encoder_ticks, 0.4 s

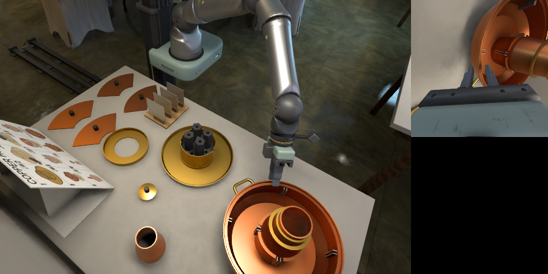R joints 5 56 -38 75 28 32 104, 666 -379 808, 28 -41 -87, 48 -72 50, 26. Torso joints 407. Base. Camera 660 -803 1456, -31 53 -79, 82 57 6
2110,2681,1616,2901,2365,2408,3226,26,407,0,0,2048

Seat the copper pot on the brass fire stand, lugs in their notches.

2212,2606,1709,2870,2431,2485,3154,26,407,0,0,2048
